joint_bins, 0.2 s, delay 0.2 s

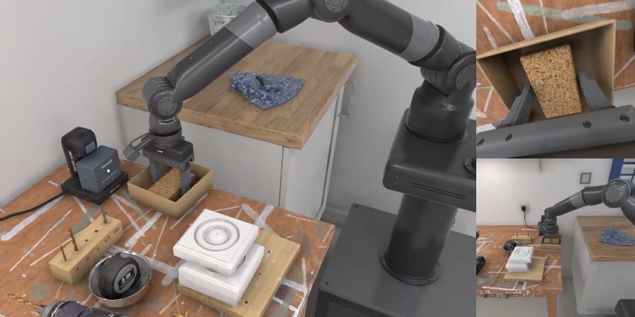R joints -39 56 11 65 -10 59 -36, 578 512 27, 0 0 -100, 100 -7 0, 71. Camera 97 1150 647, 36 -74 -57, -90 -43 0

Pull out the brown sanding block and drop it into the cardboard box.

128 119 129 124 129 142 127 164
